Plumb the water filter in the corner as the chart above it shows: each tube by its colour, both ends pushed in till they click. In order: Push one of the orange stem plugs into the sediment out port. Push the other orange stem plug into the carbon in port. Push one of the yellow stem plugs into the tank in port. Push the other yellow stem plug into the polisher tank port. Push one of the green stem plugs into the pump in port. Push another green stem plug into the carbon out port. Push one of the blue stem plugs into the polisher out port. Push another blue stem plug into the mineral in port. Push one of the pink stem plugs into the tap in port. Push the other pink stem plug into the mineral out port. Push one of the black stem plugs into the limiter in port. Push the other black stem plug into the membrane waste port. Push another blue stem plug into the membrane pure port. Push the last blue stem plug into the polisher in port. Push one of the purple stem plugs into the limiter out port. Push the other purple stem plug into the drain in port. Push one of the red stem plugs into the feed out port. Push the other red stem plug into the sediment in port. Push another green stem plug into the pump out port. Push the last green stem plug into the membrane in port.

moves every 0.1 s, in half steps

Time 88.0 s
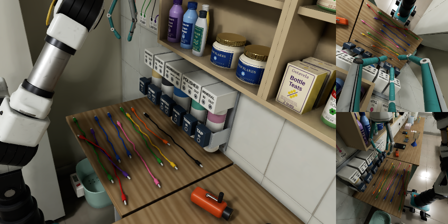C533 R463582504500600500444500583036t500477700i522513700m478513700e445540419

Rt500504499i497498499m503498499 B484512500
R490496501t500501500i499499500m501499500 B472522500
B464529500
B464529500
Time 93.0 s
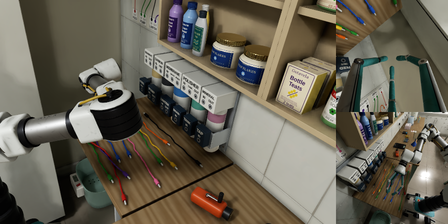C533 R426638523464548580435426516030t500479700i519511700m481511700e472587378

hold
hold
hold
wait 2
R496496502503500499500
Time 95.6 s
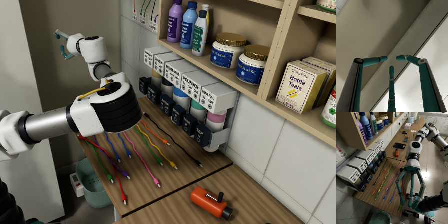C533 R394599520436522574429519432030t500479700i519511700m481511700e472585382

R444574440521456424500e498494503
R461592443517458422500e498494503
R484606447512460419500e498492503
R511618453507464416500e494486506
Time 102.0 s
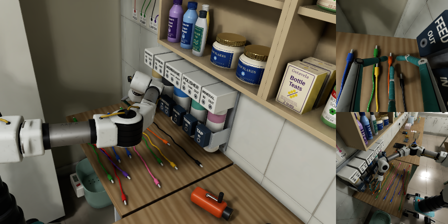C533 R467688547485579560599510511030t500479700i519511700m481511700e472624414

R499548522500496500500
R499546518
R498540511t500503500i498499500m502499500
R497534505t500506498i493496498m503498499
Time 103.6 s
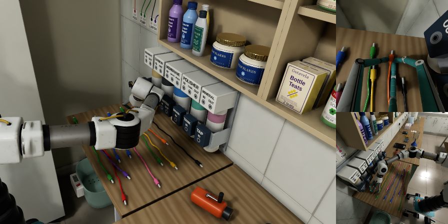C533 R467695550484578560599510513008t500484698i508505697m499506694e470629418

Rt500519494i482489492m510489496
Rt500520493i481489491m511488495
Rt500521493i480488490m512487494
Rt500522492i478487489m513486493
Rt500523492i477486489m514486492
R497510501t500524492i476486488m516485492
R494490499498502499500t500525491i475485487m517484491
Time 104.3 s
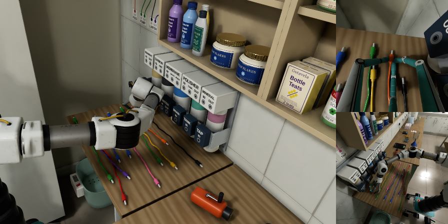C533 R467695550484578560599510513008t500485698i508505697m500506694e470629418

R489466496498506499500t500526490i474484486m518484490
R479436488498514499500t500527490i472483485m519483489
R470408480501524498500t500527489i471482484m521482487
R457396471501534498500t500528489m522481487
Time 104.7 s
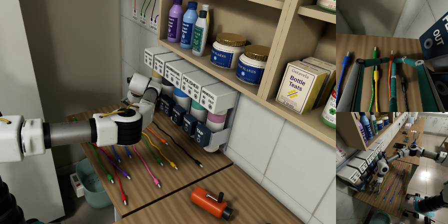C533 R465688549488579560599510507008t500486698i508505697m500507694e472623416

R447392465500542500500
R440392461500546500500t500530488i468481482m524480486e496364475
R437394461499550502500t500531487i466480481m525479484
R439400462499552502500t500532486i465479479m527478483
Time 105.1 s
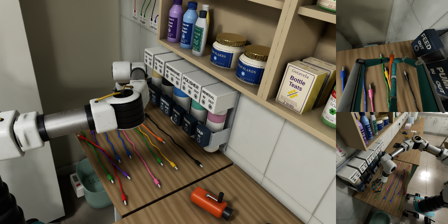C533 R458671543503578562598510483008t500486698i508506697m500507694e472602411

R440404463499552502500t500533485i464478478m528477482
R444408465498552499500t500534485i463477477m529476481
R447408467498552499500t500535484i462476476m529476480
R455410474498552499500i460476475m530475479
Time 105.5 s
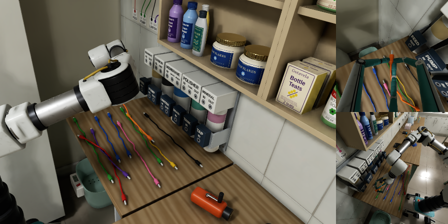C533 R450657537519578559590510457008t500487697i508506697m501507694e466583413

R467410481500552500500t500536483i459475474m531474478
R483410490500552500500t500537482i458475473m532474477e444420530
R497408498500552500500t500538482i457474472m533473476
R514408508500554500500t500532487i464478479m526477483
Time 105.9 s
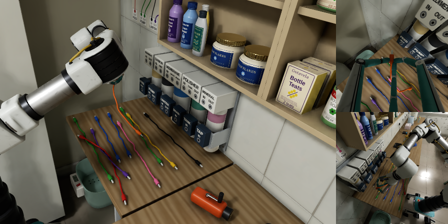C533 R448643534535578551574510434008t500487697i508506697m501508694e457570417

R528406516500552500500t500527490i470481484m520480488
R542406524500552500500
R551412527500552500500t500527489i469481483m520480487
R559448534500552500500
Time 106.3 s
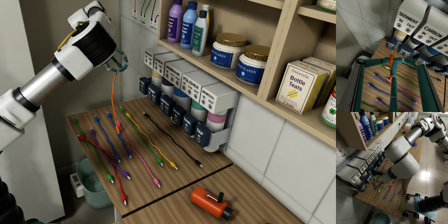C533 R455628537547579539552511415008t500487698i508506698m501508694e449563424

R567488541499548497500
R574516547499542497500
R577522551499532497500
R570514547501520498500
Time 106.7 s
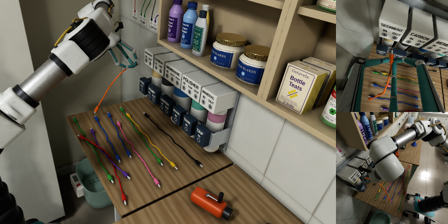C533 R467628543556579526530510405008t500487698i508506698m501508694e443566436

R558506540
R540502527
R523500516
R509498508
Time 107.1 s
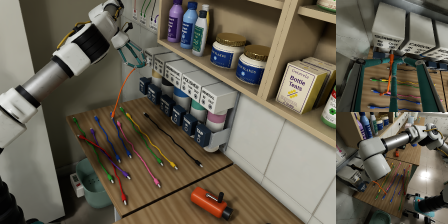C533 R475629548557579524526510404008t500487698i508506698m501508694e442570441

R501498503501500498500
hold
hold
hold
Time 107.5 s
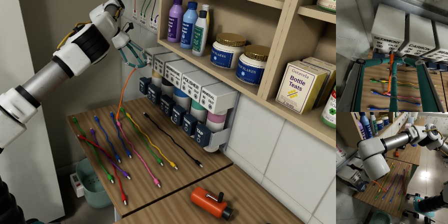C533 R476629548557578524526510404008t500487698i508506698m501508694e442570441

hold
hold
hold
R498500508500508500500
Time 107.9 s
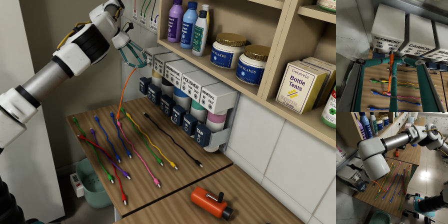C533 R476629548557578524526510404008t500487698i508506698m501508694e442570441

R499500513500514500500
R502500517499514502500
R505500515
R509498512500504500500
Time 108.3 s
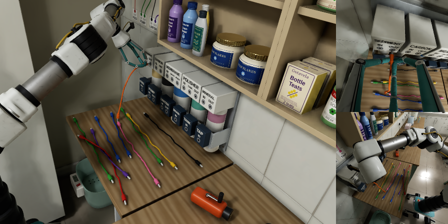C533 R476630550558579520520510403008t500487698i508506698m501508694e439572445

R509498508
R506496506
Rt500530488i467480481m523478485
Rt500533485i462477477m528476481
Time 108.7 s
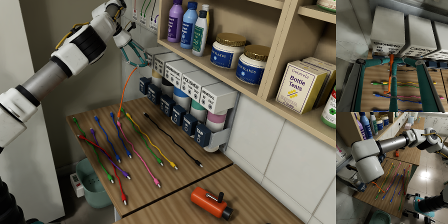C533 R478629551558579520520510402008t500487698i508506697m501508694e438573447

Rt500537483i458474473m532473478
Rt500538482i456473471m533472476
hold
hold
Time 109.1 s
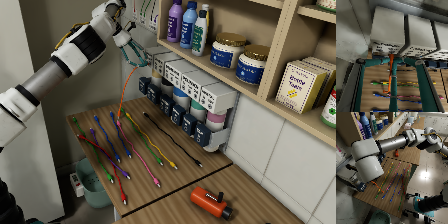C533 R478629551558579520520510402008t500488697i508506697m502508694e438573447

hold
hold
hold
hold
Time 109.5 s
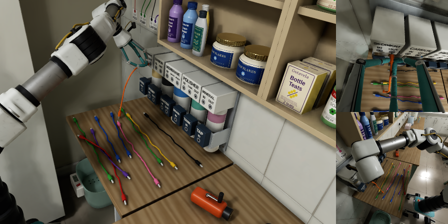C533 R478629551558579520520510402008t500488697i508506697m502508694e438573447

R504498505
R509498508
R516498512
R520500514
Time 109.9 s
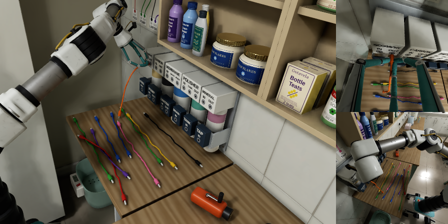C533 R479629551558579520520510402008t500488697i508506697m502508694e438574447

R520498514
R524498514
R526500515
hold
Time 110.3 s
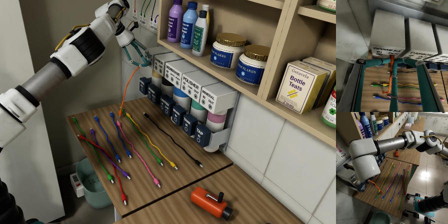C533 R480629553558579520520510402008t500489697i507508697m501510694e437576449

R510498506
R503500499
R496500495
R493500496
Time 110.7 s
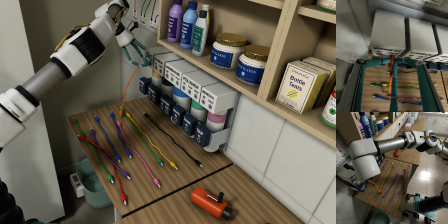C533 R480629552558579520520510402008t500489697i508507697m502509694e438575449

R493498496
hold
hold
hold
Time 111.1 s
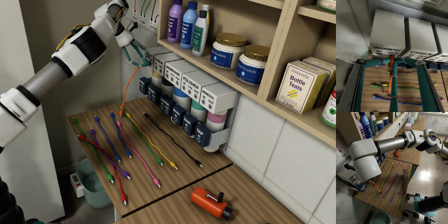C533 R480629552559578520519511402008t500488697i508507698m502509694e438574448

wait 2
Rt500533485i460475475m530476480
R495496497t500517494i478486489m512487493
R493494496t500498501i501499499m490500503
R490492494t500494502i507502502m484504505
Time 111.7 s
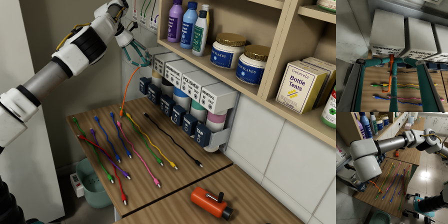C533 R480629552559579520520510402011t500485698i510507698m499509695e438574447

R477478487t500488502i513506502m480506505
R462464478502502501500t500486501i515508502m479504503
R441456462505510507500t500492500i508505500m483502501
R425458450510518515500t500499500i502501500m488501501
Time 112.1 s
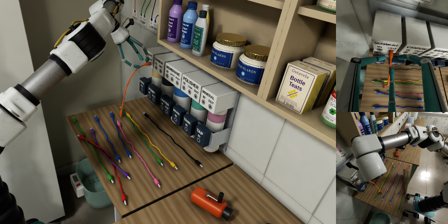C533 R474624548558579520517512402045t500472700i524514700m473514700e438570445

R426482441515526522500m497500500e512464459
R435510440517532526500m504499500e522478457
R448538442519536527500m506499500e532494461
R458554446518538529500m504499500
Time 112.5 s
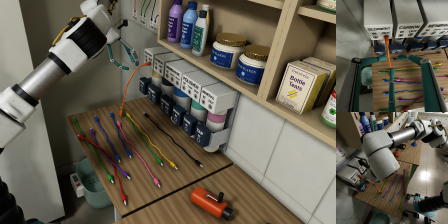C533 R464626539550584519498523403041t500473700i523513700m476514700e441565437

R463562449515540530500
R463564451515540530500
R465562452514540529500
R466560455514540529500
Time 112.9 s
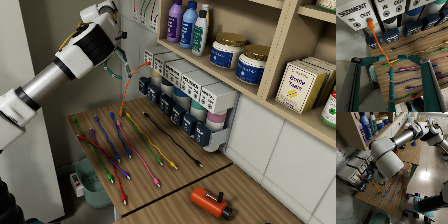C533 R458637531541590517474530408041t500473700i523513700m477513700e447567432

R469558454512540528500
R468558456512540528500
R470556455510542527500
R468558456509542528500
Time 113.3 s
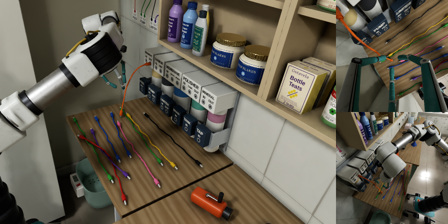C533 R452647524531594516450530419041t500473700i523513700m477513700e453571427

R469558457507542527500
R469558457506542526500
R469558457506544526500
R469558457504544525500
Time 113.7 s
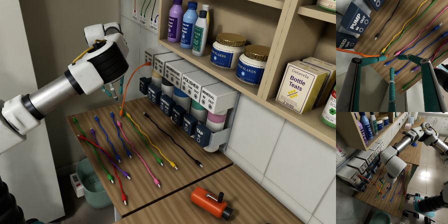C533 R447656517520597514428524435041t500473700i523513700m477513700e458575423

R472558461503544527500
R476558465501544526500
R484558479501544526500
R493558492499544525500
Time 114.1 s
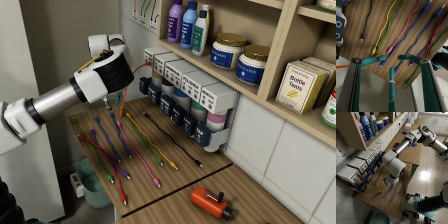C533 R443666512509599511412514454041t500473700i523513700m477513700e463581419

R506558510498544524500e515546511
R520558530498544524500
R533556551496542523500
R544554567494540522500
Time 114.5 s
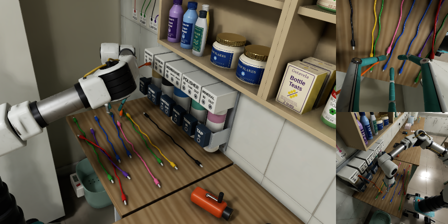C533 R446675516498600509403501476041t500473700i523513700m477513700e464589422

R546548568495532516500
R538540559498520511500
R524526539
R512512523502504501500
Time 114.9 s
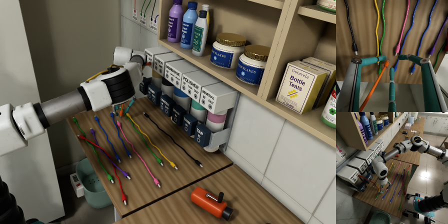C533 R452682525493599507401494488041t500473700i523513700m477513700e463597430

R505504512
hold
hold
hold
hold
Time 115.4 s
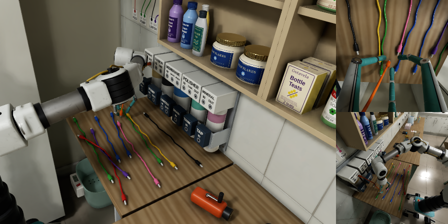C533 R453682526493599508401494488041t500473700i523513700m477513700e462598431

R494498515498500496500t500503500i497498500m504498500
R490500529495500493500t500505499i494497498m507496498
R490502538493500492500t500515496i481489494m519489494
R493502540t500504499i495498499m505497499
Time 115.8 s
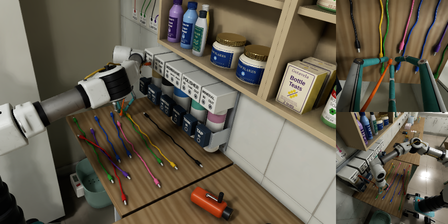C533 R452682530496600505401497488013t500485697i510506696m490505696e460598436

R497502529t500496501i505503502m494504502
R499500518m490506503
Rt500497501
R498498503
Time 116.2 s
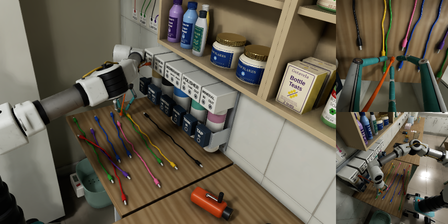C533 R452683533497600505401497488032t500478699i519511699m481511699e457599440

hold
hold
R497498501498500499500
hold
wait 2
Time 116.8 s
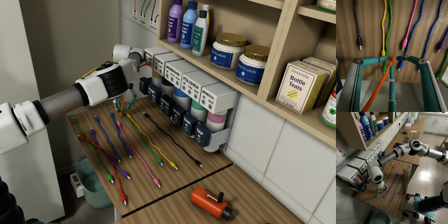C533 R452683533497600504401498488032t500478699i519511699m481511699e456599441

R499504502
R501510505t500502500i498499500m502499500
Rt500503499i496498499m504498499
Rt500510497i488493496m512493496
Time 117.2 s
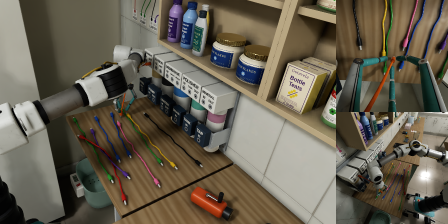C533 R453684533497600504401497488028t500479699i517510699m483510699e456600441

Rt500502500i498498500m503498500
Rt500506499i492495498m508495498
Rt500499502i502501503m498501503
Rt500501502i499500502m501500502
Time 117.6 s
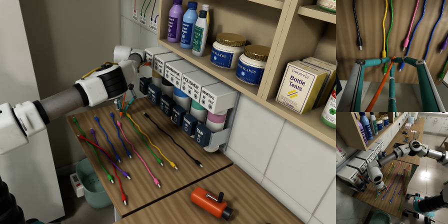C533 R453684533497600504401498488011t500486698i509505698m491505698e456600441

Rt500501502i499500502m501500502
Rt500505500i496498500m504498500
Rt500506500i496497500m505497500
Rt500506500i499500500m505497500
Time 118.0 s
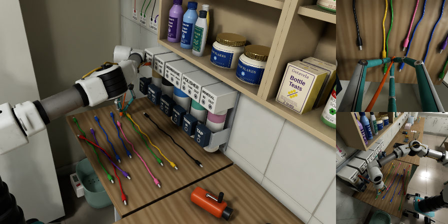C533 R453684533497600504401498488007t500490700i509505700m491505700e456600441

Rt500506500m500500499
Rt500506499m500501499
R498500499t500507499
Rt500506500
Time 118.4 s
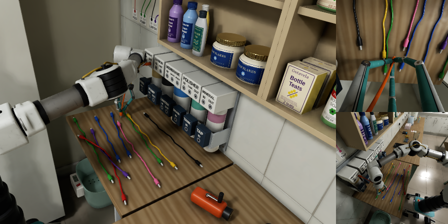C533 R453684533497600504401498488005t500496700i510506700m491506700e456600441

Rt500505500
Rt500504498i492495497m507495498
Rt500507496i488492495m512493496
Rt500508496i487492495m512492495
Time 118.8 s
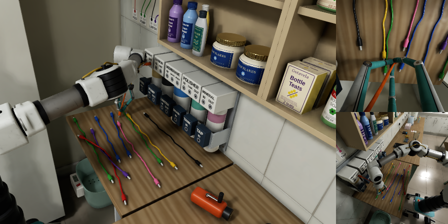C533 R453684533497600504401498488000t500499699i507504699m492504700e456600441

Rm512493495
Rt500509497i487493496m513493495
Ri487493495
hold
